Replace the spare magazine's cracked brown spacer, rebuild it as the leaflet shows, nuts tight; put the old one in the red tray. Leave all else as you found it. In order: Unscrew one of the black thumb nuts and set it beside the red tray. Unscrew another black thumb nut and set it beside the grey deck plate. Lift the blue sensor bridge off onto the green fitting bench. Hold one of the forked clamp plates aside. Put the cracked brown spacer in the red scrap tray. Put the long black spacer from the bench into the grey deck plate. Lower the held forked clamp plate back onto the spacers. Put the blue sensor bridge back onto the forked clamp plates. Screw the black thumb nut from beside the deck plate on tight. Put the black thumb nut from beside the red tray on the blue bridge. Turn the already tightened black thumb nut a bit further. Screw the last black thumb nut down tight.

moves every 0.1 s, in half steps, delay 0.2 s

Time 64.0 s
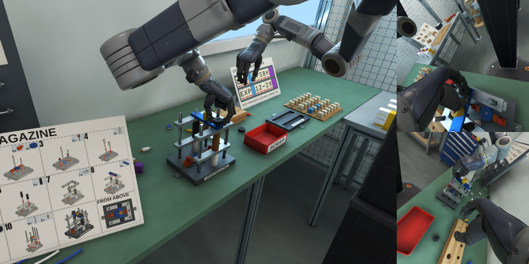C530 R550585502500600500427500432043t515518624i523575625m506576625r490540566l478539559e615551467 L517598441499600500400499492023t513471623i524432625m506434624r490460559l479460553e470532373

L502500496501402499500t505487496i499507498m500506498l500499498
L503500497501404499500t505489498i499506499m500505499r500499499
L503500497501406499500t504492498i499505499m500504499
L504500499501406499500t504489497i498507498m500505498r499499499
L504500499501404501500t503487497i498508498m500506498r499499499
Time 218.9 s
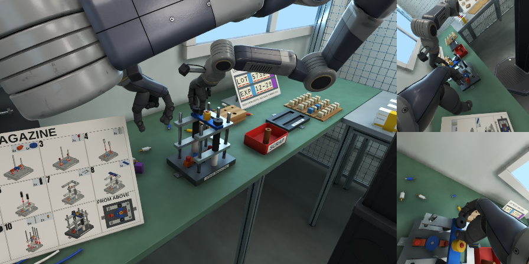C530 R501597460501600500450501586035t515521624i524572626m507572625r490541561l478540556e592558449 L474577396500600500425500434050t516485624i523421625m506421625r490460566l478461560e469512308

R500498500499396504500r500500502
R504498501500400503500r500500502l500500502
R504498501499404501500r500500502
R503498503499406501500
R501498501499406501500
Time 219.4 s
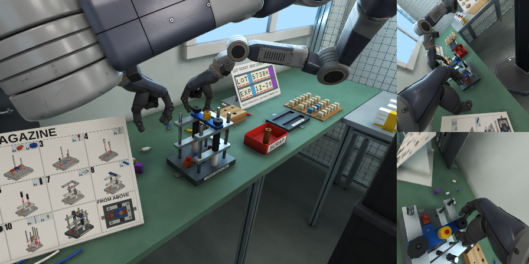C530 R501597459501600501400501504037t515521624i524573626m507572625r490541565l478539559e604553460 L473577396500600500425500434050t516485624i523421625m506421625r490460566l478461560e469512308

R500496500499404501500
R500496500497398500500
R500496500497394500500t500505500i499494500m500496501
R500496497499392501500
R500496497499406501500t500505500m500495500
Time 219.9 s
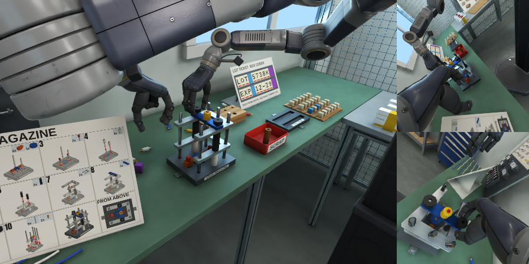C530 R501597460501600501437502422037t515521624i524573626m507572625r490541566l478539560e590539474 L473577396500600500425500434050t516485624i523421625m506421625r490460566l478461560e469512308

R500496497499448501500m500498499
R503496497499484501500t501511498i500494499m500495498r500500498l501500498
Rt502520494i499490497m499492497r500500497
Rt501517495i499492497m499494498l501500497
R504500499501514499500i499491497m500494498r500500497l501500497e510500507
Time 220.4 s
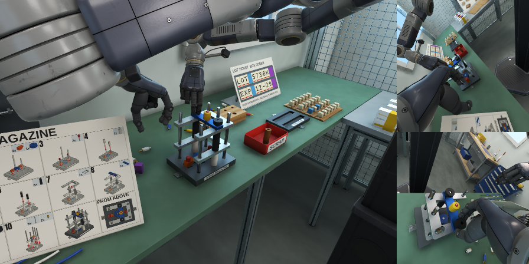C530 R500597459500600500497500400027t515525625i523566626m507567625r490541566l479539559e570530471 L473578396500600500425500434050t516485624i523421625m506421625r490460566l478461560e469512308

R504500499501556499500t502515496r500500497
R506498500503592500500t503516496i499491498m500494498l501500498
R506498500501606501500r500500497l500500498e612552506
R506498500500608500500t504515496i499492498l500500498
R506498500500602500500t504513497i499493498m500495499r500501497l500500498
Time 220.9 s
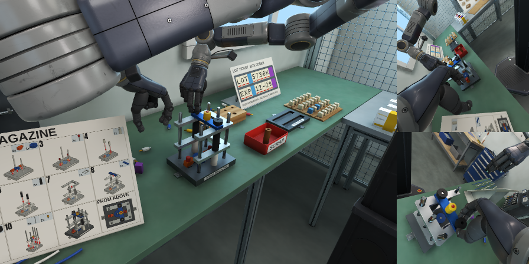C530 R500597459501600501460501409023t514527624i524565625m506565624r490540561l479539555e583536474 L473578396500600500425500434050t516485624i523421625m506421625r490460566l478461560e469512308

R503500500500594500500t504510498i499494499m500496499r500501497l500501498
R504500499500592500500t504508499
R504498499500592500500t503507499i499495499m500497499r499501498
R503500497500594500500t503505499i499495499m500498500r499502499l500501500
R501500499501598499500t503503499i499496499r500501501
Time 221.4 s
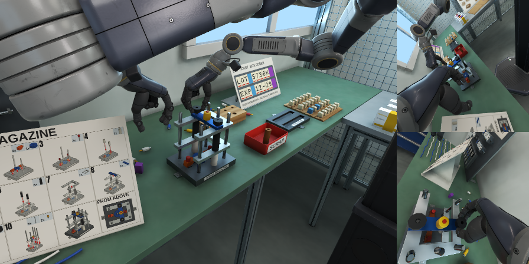C530 R501597459501600500402501480024t514527624i524566626m506566625r490541557l479540552e603548468 L473577396500600500425500434050t516485624i523421625m506421625r490460566l478461560e469512308

R503500500503604497500t503502499i499497499m500499500r500500503l500500502
R504502499503608497500t502502499r500499504l501500503e447514460
R504502499501610499500l501499503
R503502500501610499500t502506499i499495499m500497499r500499502
R504502501503610497500t502511498i499493498m500495498r500499500e397474491
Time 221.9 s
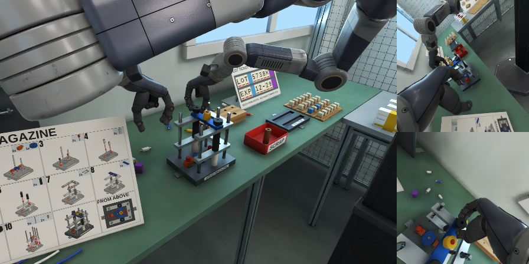C530 R500597459501600499427501568026t515526624i524567626m506567625r490542559l478540554e598558451 L473577396500600500425500434050t516485624i523421625m506421625r490460566l478461560e469512308

R504500501503610497500t503517496i499491497m500493497r500501498l500501498
R504500499503592497500t501511498i499494499m500496499r500501499l500500499
R503500497501546499500t500502499i500500501m500501500
R503500500500492500500t500498500i500502501m500503501r500499501l500499501
R504500501500438500500t501496500i500503500m500503500
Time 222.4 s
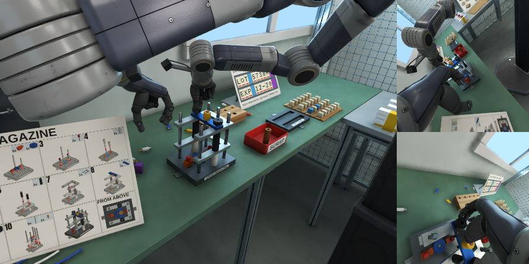C530 R500597459500600500517500599024t515526624i524565625m506565624r490542560l479540554e573552447 L473578396500600500425500434050t516485624i523421625m506421625r490460566l478461560e469512309

R504500501500404500500t500496500i500504499m500504500e584526524
R504498499499392501500t500496500i500504499m500504500
R503498497499390501500t500498500i500504500m500504500r500500501l501500501e593520513
R501498499500392503500r500500502l501500502
R501496499500392503500l500500503e565498524
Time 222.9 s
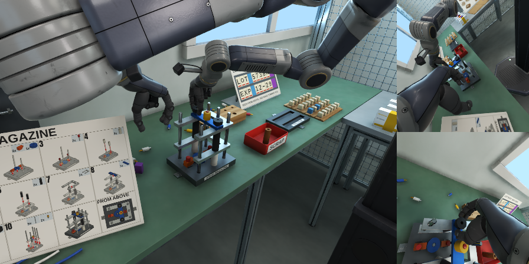C530 R501597460501600500461501592033t515522624i524570625m506570625r490541561l478539555e588556450 L474577396500600500425500434050t516485624i523421625m506421625r490460566l478461560e469512308

R501496499500394503500r500500502l500500502
R501498501500398503500r500500502l500500502
R503498503499402501500r500500502e506446581
R503498503499404501500r500500502
R503498503499406501500l500500501
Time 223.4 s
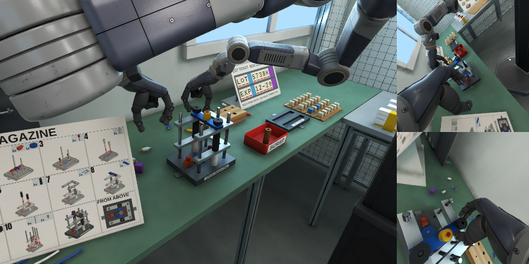C530 R500597459501600500401501515036t515521624i524572626m506572625r490541563l478539558e604554459 L473577396500600500425500434050t516485624i523421625m506421625r490460566l478461560e469512308

R501498501499406501500r500499501
R500496500499402501500
R501496499499396501500i500498499r500500501
R501496499499394501500t500504500i500494499m500496500
R501498499499392501500i500495500
